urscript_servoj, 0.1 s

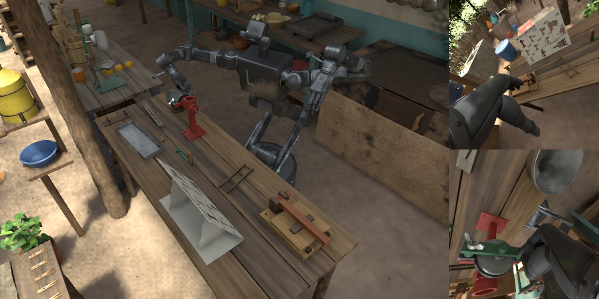R joints 90 82 -66 105 -50 95 -32, 401 -295 210, 20 92 -34, -47 -21 -86, 0, tips 21 43 81, 18 43 123, 6 44 75, -10 40 66, -22 39 60. L joints 41 114 7 101 114 -86 13, 350 455 398, 0 0 -100, -100 0 0, 96, tips 15 12 123, 21 -106 124, 4 -106 125, -13 -107 122, -28 -104 102. Torso joints 184. Base. Camera 1452 889 1171, -56 -49 -67, -62 78 -5
servoj([1.5671, 1.4243, -1.1456, 1.8293, -0.8725, 1.6497, -0.5655]) # right
rq_move(255) # right
set_thumb([0.021, 0.043, 0.081]) # right
set_index([0.018, 0.043, 0.123]) # right
set_middle([0.006, 0.044, 0.075]) # right
set_ring([-0.010, 0.040, 0.066]) # right
set_little([-0.022, 0.039, 0.060]) # right
servoj([0.7101, 1.9907, 0.1263, 1.7673, 1.9850, -1.5090, 0.2336]) # left
rq_move(0) # left
set_thumb([0.015, 0.012, 0.123]) # left
set_index([0.021, -0.106, 0.124]) # left
set_middle([0.004, -0.106, 0.125]) # left
set_ring([-0.013, -0.107, 0.122]) # left
set_little([-0.028, -0.104, 0.102]) # left
set_torso([0.184])
set_base([0.000, 0.000, 0.0000])

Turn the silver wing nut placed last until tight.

servoj([1.5554, 1.4231, -1.1517, 1.8250, -0.8803, 1.6399, -0.5781]) # right
set_thumb([0.021, 0.044, 0.080]) # right
set_index([0.017, 0.046, 0.124]) # right
set_little([-0.022, 0.039, 0.061]) # right
servoj([0.7082, 1.9917, 0.1275, 1.7667, 1.9856, -1.5084, 0.2335]) # left
set_base([0.000, 0.000, -0.0001])
